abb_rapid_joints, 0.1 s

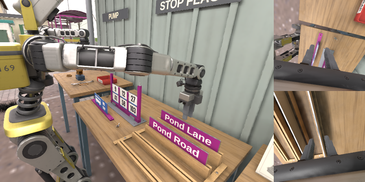R joints 91 50 -108 49 -78 78 89, 537 -467 157, -1 0 -100, 100 -2 -1, 30. L joints 135 71 -124 120 106 -90 -46, 357 307 302, 0 0 -100, 100 -2 0, 30. Torso joints 436. Base. Camera -18 -779 493, 58 73 -35, 79 -61 3
T_ROB_R: MoveAbsJ [90.6,49.6,-107.9,48.8,-77.8,77.5,88.7], vmax, fine, tool0;
T_ROB_R: g_MoveTo 29.9;
T_ROB_L: MoveAbsJ [134.6,70.5,-124.3,119.8,105.9,-90.5,-46.0], vmax, fine, tool0;
T_ROB_L: g_MoveTo 29.5;
Set_torso [435.9];
Set_base [0.0,0.0,0.0];

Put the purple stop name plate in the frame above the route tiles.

T_ROB_R: MoveAbsJ [90.3,49.6,-107.9,48.9,-77.9,77.0,88.9], vmax, fine, tool0;
